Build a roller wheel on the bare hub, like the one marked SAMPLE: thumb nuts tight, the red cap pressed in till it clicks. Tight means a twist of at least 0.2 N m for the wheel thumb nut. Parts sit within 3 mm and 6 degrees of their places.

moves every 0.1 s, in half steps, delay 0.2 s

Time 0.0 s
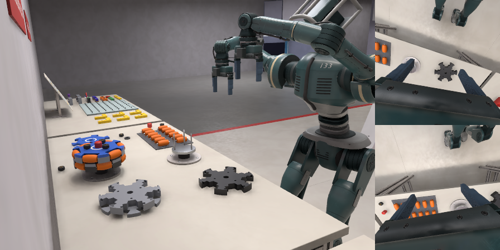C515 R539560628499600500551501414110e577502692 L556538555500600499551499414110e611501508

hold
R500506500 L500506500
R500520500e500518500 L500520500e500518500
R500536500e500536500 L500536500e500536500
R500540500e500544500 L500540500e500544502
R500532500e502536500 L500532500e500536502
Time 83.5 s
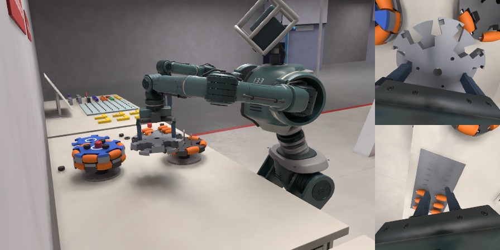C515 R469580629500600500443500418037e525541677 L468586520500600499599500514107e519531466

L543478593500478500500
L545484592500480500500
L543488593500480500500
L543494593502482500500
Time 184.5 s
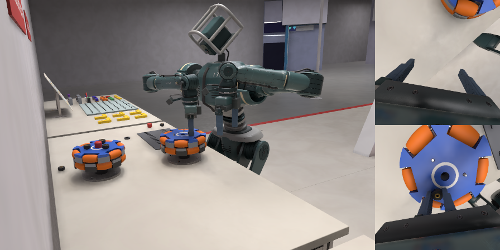C515 R498592561499600500508500600024e454543621 L533580525500600500556500583110e606540527

R502500500500606500500
R502500500500606500500
R502500500500604500500
R502500500500604500500e498494502
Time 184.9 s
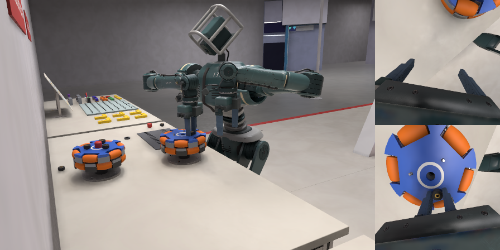C515 R498592561499600500575501566024e454542621 L533580525500600500556500583110e606540527

R502500500500606500500
R502500500500606498500
R502500500500604498500
R502500500500604498500e500494500
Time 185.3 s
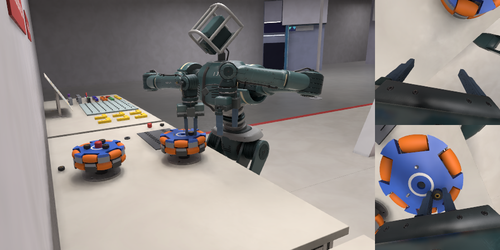C515 R498592561499600500600501495024e454542621 L533580526500600500556500583110e606539527

R502500500500606498500
R502500500500606498500
R502500500500606498500
R502500500500604500500e500490502
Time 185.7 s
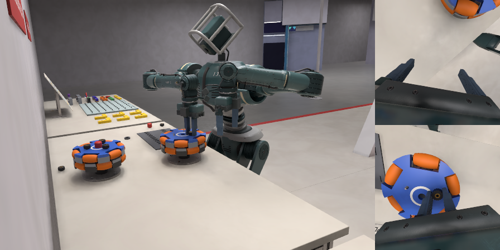C515 R498592561499600500568501427024e454541621 L533580525500600500556500583110e606539527

R502500500500604500500
R502500500498606500500
R502500500498604500500
R502500500500570500500
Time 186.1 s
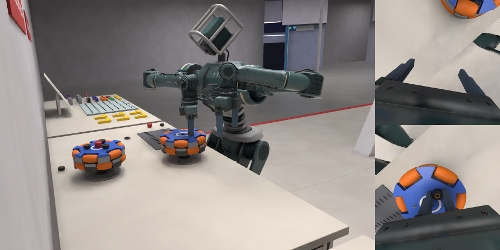C515 R498592561499600500498500400024e454540621 L533580525500600500556500583110e606540527

R502500500500530500500
hold
hold
R502500500500498500514
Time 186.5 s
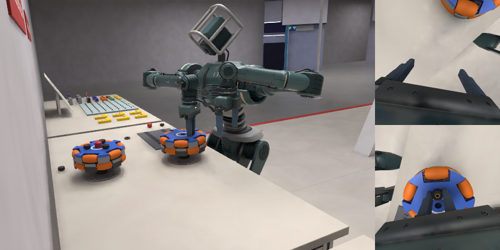C515 R498592561499600500458500409024e454540621 L533580525500600500556500583110e606540527

R502500500500498500510
hold
hold
R498500500500496500500
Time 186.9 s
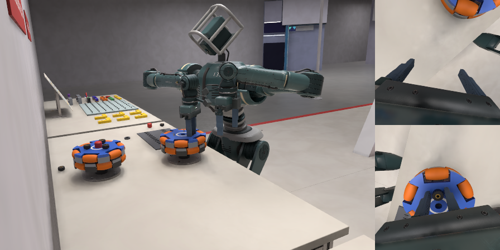C515 R498592561499600500458500409034e454540621 L533580525500600500556500583110e606540527

R498500500500464500500
R498500500500424500500e498502500
R500500500500400500500
R500500500500394500500
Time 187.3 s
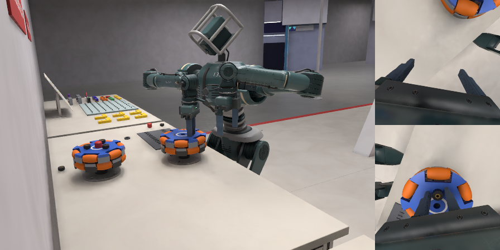C515 R498592561499600500475500403034e454540621 L533580525500600500556500583110e606540527

R500502500500394498500e500502500
R500500500500394498500
R500500500500392500500
R500500500500392500500
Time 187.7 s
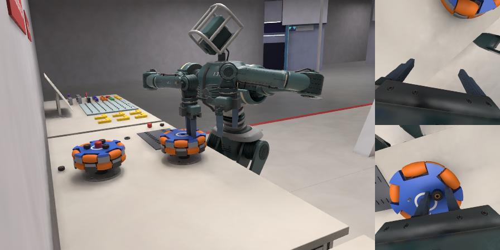C515 R498592561500600500549500413034e454541621 L533580525500600500556500583110e606539527

R500500500500394500500
R500500500500394500500e498498502
R500500500500394500500
R500500500500392500500
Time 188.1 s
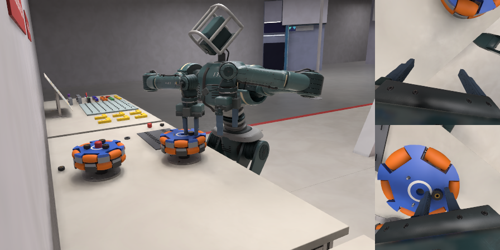C515 R498592561500600500596500473034e454542621 L533580525500600500556500583110e606540527

R500500500500392500500
R500500500500394500500
R500500500498394500500e502498498
R500500500498394500500
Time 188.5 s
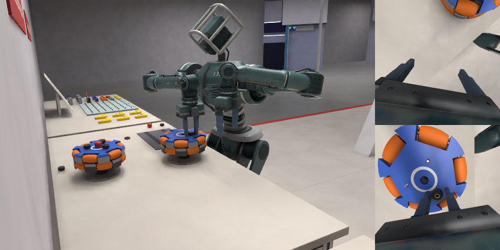C515 R498592561499600501587500550034e454543621 L533580525500600500556500583110e606539527

R500500500500394500500
R500500500500394500500
R500500500500392500500e500500500
R500500500500392500500
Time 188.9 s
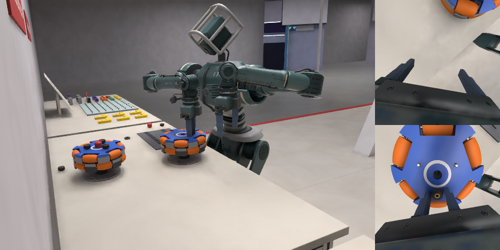C515 R498592561499600500527500596034e454543621 L533580525500600500556500583110e606540527

R500500500500394500500
R500500500500394500500e498498502
R500500500500394500500
R500500500498394500500
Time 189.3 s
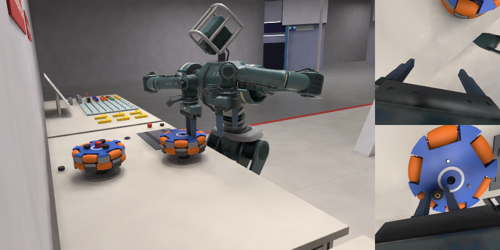C515 R498592561499600500451500587034e454544621 L533580525500600500556500583110e606539527

R500500500498392500500
R500500500500396500500e500498500
R500500500500428500500
R500500500500470500500
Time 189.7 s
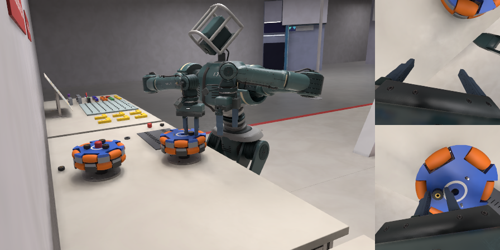C515 R498592561499600499404499527034e454544621 L533580525500600500556500583110e606539527

hold
hold
R500500500500500500466
hold
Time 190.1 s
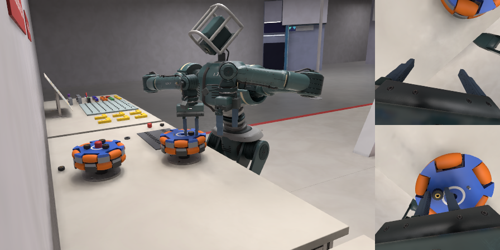C515 R498592561499600499400499505034e454544621 L533580525500600500556500583110e606539527

hold
hold
R502500500500504500500
R502500500500532500500
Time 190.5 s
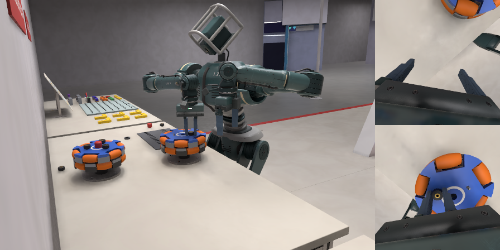C515 R498592561499600499400499505024e454544621 L533580525500600500556500583110e606539527

R502500500500570500500
R502500500500592500500
R502500500500596500500e502494500
R502500500500596500500
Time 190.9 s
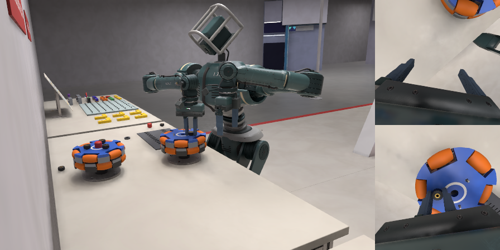C515 R498592561499600499407499538024e454544621 L533580525500600500556500583110e606539527

R502500500500598500500
R502500500500598500500
R502500500500596500500
R502500500500596500500e498494502
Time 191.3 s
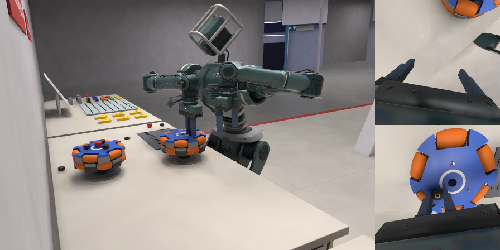C515 R498592561499600500454500589024e454543621 L533580525500600500556500583110e606540527

R502500500500596500500
R502500500500596500500
R502500500500598500500
R502500500500598500500
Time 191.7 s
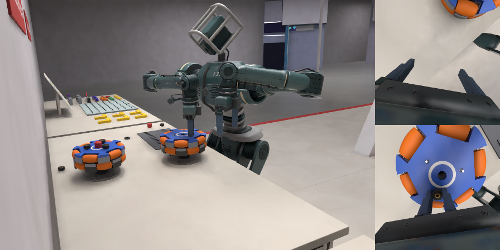C515 R498592561499600500523500597024e454543621 L533580525500600500556500583110e606539527

R502500500500596500500e498494502
R502500500500586500500
R502500500500576500500
R502500500500570500500
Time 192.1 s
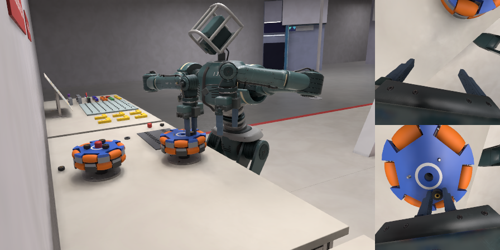C515 R498592561499600500581501559024e454543621 L533580525500600500556500583110e606539527

R502500500500570500500
R502500500500570500500e502494500
R502500500500568500500
R502500500500554500500
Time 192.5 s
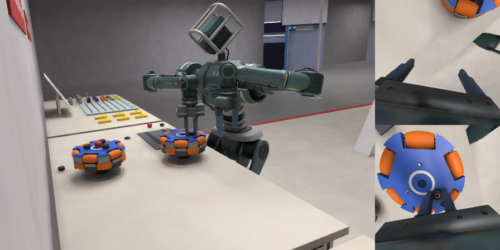C515 R498592561499600500599501512024e454543621 L533580526500600500556500583110e606539527

R502500500500536500500
R500500500500498500500
hold
hold
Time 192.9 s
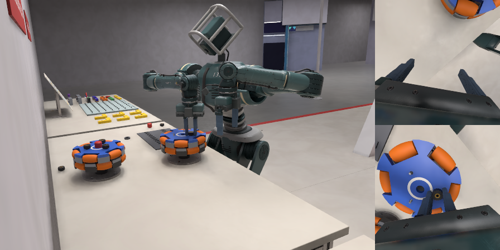C515 R498592561499600500598501480024e454542621 L533580525500600500556500583110e606540527

hold
hold
R500500500500498500515
R500500500500498500512
hold
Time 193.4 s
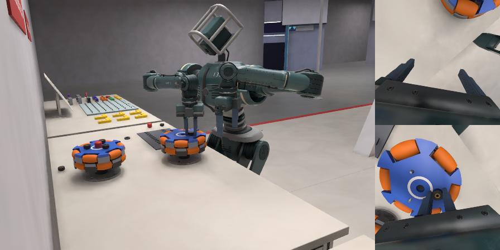C515 R498592561499600500599501485025e454542621 L533580525500600500556500583110e606540527

R500500500
hold
R500490500
R500476500
R500458500
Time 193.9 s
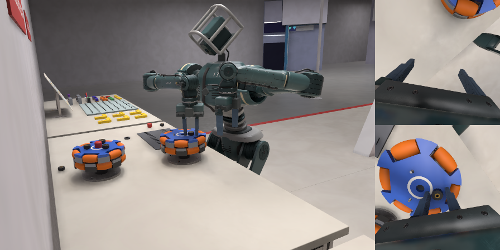C515 R498592561499600500599501486036e454542621 L533580525500600500556500583110e606540527

R500442500
R500446500500500498500
R500462500
R500482500
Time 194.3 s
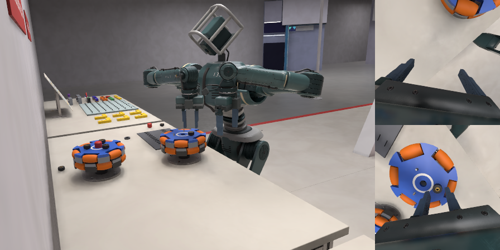C515 R498582561499600500599501486036e455538621 L533580525500600500556500583110e606540527

hold
hold
hold
B499501506
B496502519
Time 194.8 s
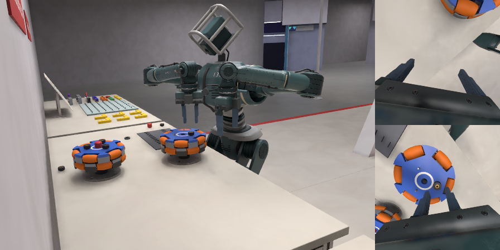C515 R498579561500600500599500486036e455536621 L533580525500600500556500583110e606540527

B493503536
B490504551
B488506562
B486507568
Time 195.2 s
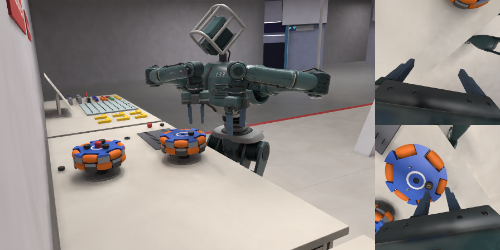C515 R506579558500600500600500493036e458536617 L544580525501600500550500586110e614540530

B486506569
B486506565
B488505557
B491504545
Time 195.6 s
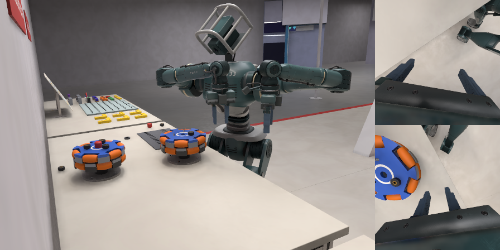C515 R531579554500600500599500513036e472536603 L574580529500600500532500595110e641540548

R500500498 B495502529
B498501513
B500500511
B501499523
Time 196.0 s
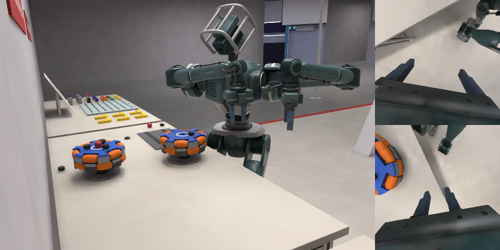C515 R546579554500600500597500525036e483536594 L592580535500600500521500598110e658540563

B502499540
B502498555
B502498565
B503498569
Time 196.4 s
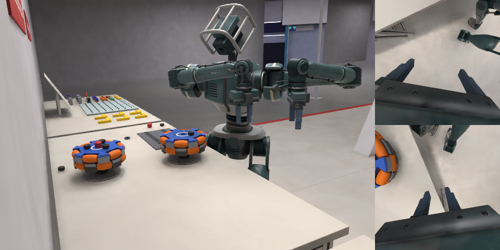C515 R554579553500600500594500533036e487536589 L601580538500600500513500599110e664540570

B503498569
B502498564
B502498554
B501498541
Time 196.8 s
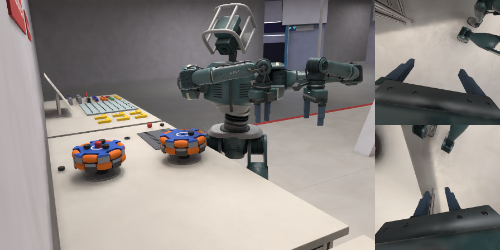C515 R573579554500600500586500551036e500536576 L622580548500600500492500600110e677540592

B501499524
hold
hold
hold
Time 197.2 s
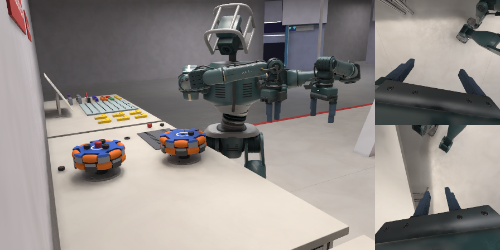C515 R582579556500600500580500560036e509536569 L632580555500600500482500598110e683540608

hold
hold
R480498499500500500506
R455494499
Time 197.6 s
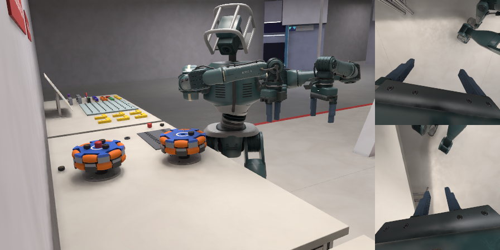C515 R582579556500600500580500560036e509536569 L632580555500600500482500598110e683540607

R423488498498502500500
R398484498498506500500
R386482496496510501500
R382484496494512503500e391486515
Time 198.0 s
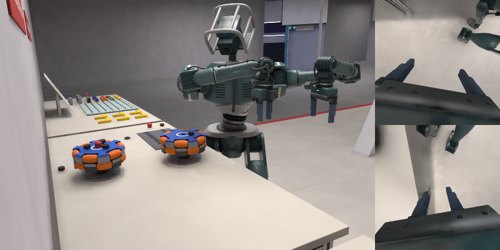C515 R570577555500600499581501559042e500536568 L632580555500600500482500598110e683540607

R380486496494514503500e387464530
R380486496494516503500e390470537
R380486494492516503500e395486543
R382486494492516503500
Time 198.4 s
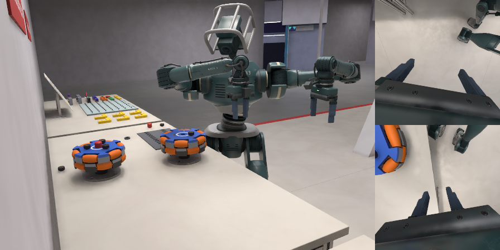C515 R545574554499600495586504551042e476533571 L632580555500600500482500598110e683540607

R382488494492516503500
R382490494492516501500
R380490494492518501500
R382492494490518502500
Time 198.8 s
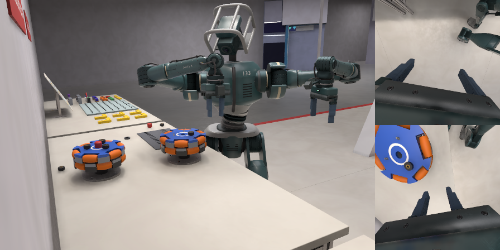C515 R520571553497599489591508540042e455532581 L632580555500600500482500598110e683540607

R382492496490518502500
R382494494490518502500e432514581
R382496494492518501500e442510582
R382496494490518502500
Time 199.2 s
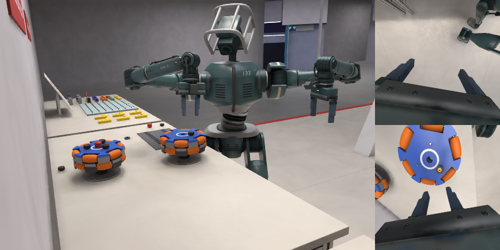C515 R494569553495598482596510527042e437535597 L632580555500600500482500598110e683540607

R382496494490516500500
R380498494490516500500
R380502494490518500500
R382504494490518500500
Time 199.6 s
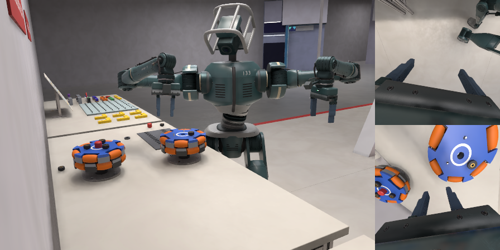C515 R469568551493597476598511514042e426539614 L632580555500600500482500598110e683540607

R382504494490518500500
R382506494490518500500
R382510494488518498500
R382512494488516498500
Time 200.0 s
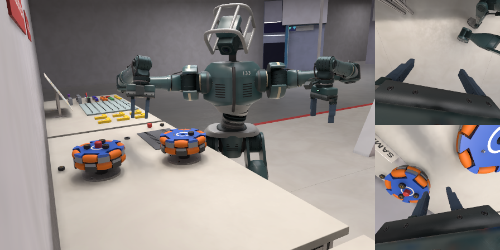C515 R444569551490595471599510500042e421543629 L632580555500600500482500598110e683540607

R382514496490516498500
R382518494490516498500
R384522494490516498500
R384528496490516498500
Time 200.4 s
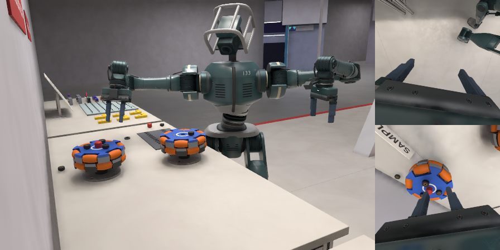C515 R418572550489593465599507488042e419546639 L632580555500600500482500598110e683540607

R386534496490516498500
R390540495490514498500
R394550494490514498500
R400560493490512498500
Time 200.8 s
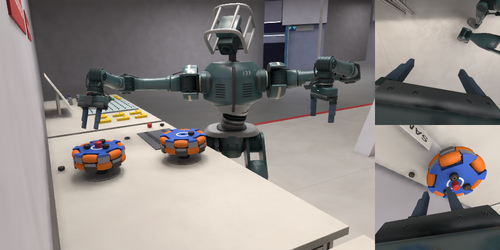C515 R394579549486590459597504476042e419547642 L632580555500600500482500598110e683540607

R410572494492510499500
R420582496496508499500
R439594495e504512463
R459600496e507514465
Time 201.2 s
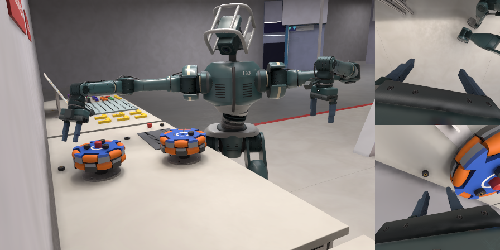C515 R373592548485588455595500468042e419548639 L632580555500600500482500598110e683540607

R479580497498500502500
R493556497
R500528498
hold
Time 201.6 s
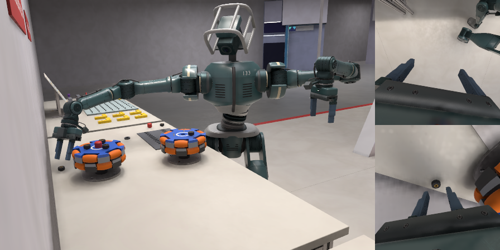C515 R365610548484588455595500467042e420552631 L632580555500600500482500598110e683540607

hold
hold
hold
R497512494
R494524489
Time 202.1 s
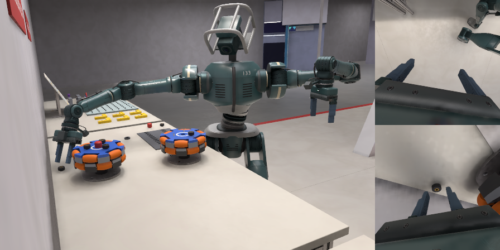C515 R365612548484588455595500467042e420553631 L632580555500600500482500598110e683540607

R494530487
R494524489
R497514492
R499506496
